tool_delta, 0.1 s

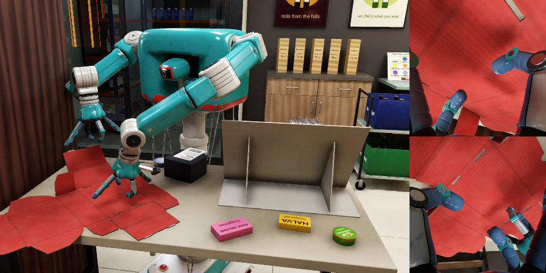R -360 377 1084, 11 99 -10, 67 -15 -73, 44, tips 0 -29 111, 96 0 108, 0 28 111, -97 0 108. L -252 498 970, -24 94 23, 62 33 -71, 43, tips 0 29 111, 94 0 110, 0 -28 111, -95 0 110. Base. Camera 535, 0 31 95, 100 -1 0

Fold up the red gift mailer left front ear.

R513536525498500500501t500501500i500500500m500500500r500500500 L528534490492501499501t500500500i503500497m500500500r498500498 B500500500
